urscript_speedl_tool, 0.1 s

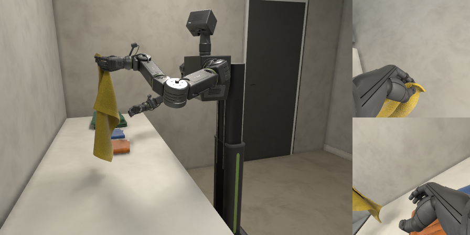R -279 351 1586, 2 20 -98, -100 0 -2, 48, tips 12 9 104, 18 70 105, 3 69 105, -11 70 102, -23 72 92. L -350 0 1141, -91 -17 37, 40 -17 90, 0, tips 14 -42 101, 19 -53 107, 5 -48 106, -10 -42 103, -23 -43 92. Base. Camera 1372, 0 24 97, 100 2 0

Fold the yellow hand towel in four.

speedl(in_tool([0.000, 0.000, 0.000, 0.00, 0.00, 0.00]), a=5) # right
rq_move(102) # right
set_thumb([0.000, 0.000, 0.000]) # right
set_index([0.000, 0.000, 0.000]) # right
set_middle([0.000, 0.000, 0.000]) # right
set_ring([0.000, 0.000, 0.000]) # right
set_little([0.000, 0.000, 0.000]) # right
speedl(in_tool([0.000, 0.000, 0.000, 0.00, 0.00, 0.00]), a=5) # left
rq_move(255) # left
set_thumb([0.000, 0.000, 0.000]) # left
set_index([0.000, 0.000, 0.000]) # left
set_middle([0.000, 0.000, 0.000]) # left
set_ring([0.000, 0.000, 0.000]) # left
set_little([0.000, 0.000, 0.000]) # left
set_base([0.000, 0.000, 0.00])
